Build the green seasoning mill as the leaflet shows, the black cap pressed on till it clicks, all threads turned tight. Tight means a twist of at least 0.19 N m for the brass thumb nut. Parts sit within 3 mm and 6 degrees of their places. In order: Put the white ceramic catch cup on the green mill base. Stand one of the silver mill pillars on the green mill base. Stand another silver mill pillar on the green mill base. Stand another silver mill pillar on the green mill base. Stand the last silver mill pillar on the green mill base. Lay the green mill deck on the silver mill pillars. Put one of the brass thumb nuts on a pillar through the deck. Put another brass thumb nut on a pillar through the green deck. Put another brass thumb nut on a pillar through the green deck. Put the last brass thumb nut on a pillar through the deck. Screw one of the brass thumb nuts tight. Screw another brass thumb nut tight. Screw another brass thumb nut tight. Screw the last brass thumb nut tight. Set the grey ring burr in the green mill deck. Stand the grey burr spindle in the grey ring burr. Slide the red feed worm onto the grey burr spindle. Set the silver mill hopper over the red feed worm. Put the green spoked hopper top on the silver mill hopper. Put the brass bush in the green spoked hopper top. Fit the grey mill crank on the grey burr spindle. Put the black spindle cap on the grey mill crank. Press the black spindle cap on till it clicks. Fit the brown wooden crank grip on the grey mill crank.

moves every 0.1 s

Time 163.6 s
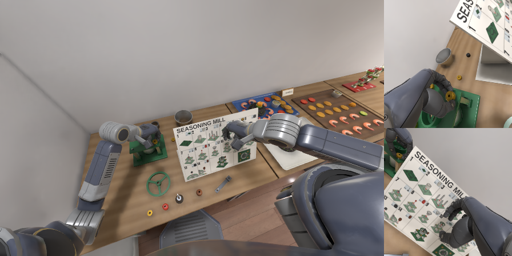C551 R541608323501600500458500591032t515523624i524570625m506570625r490540566l479539560e625555268 L453630336500600501455501411017t515470624i523437625m506437625r490457556l478458551e417618250

L503503498
L503503499
L502503500
L502503500
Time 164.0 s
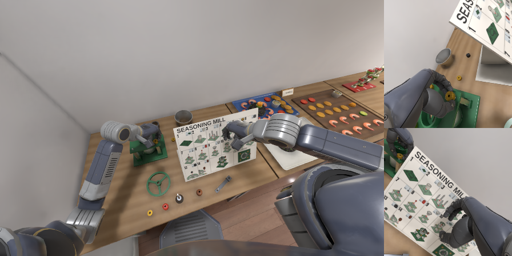C551 R541608323501600500458500591032t515523624i524570625m506570625r490540566l479539560e625555268 L454630336499600501455501410017t514470624i523437625m506437625r490457556l478458551e417618251

L501502500
L500502501
hold
L499502500
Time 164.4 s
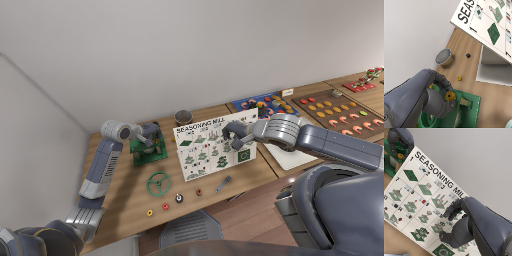C551 R541608323501600500458500591032t515523624i524570625m506570625r490540566l479539560e625555268 L454630337500600501455500411017t515470624i523437625m506437625r490457556l478458551e417618252

L498503500
L497503500
L498503499
L499503498
